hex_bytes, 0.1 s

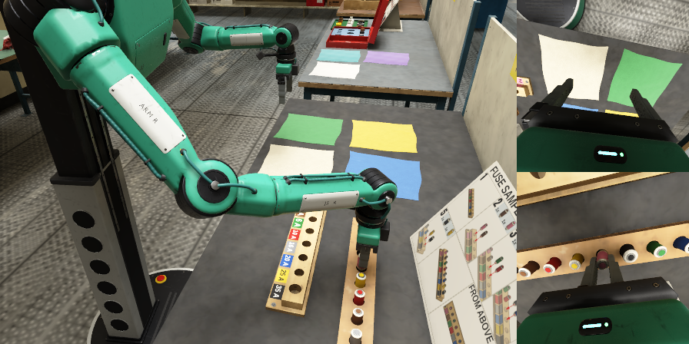R 237 698 690, 0 100 0, 27 0 96, 21. L 85 534 1358, 0 100 0, 27 0 96, 110. Base. Camera 1555, -1 54 84, 100 3 0

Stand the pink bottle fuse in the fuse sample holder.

806801756816814800DB9800800800800800800000800800800
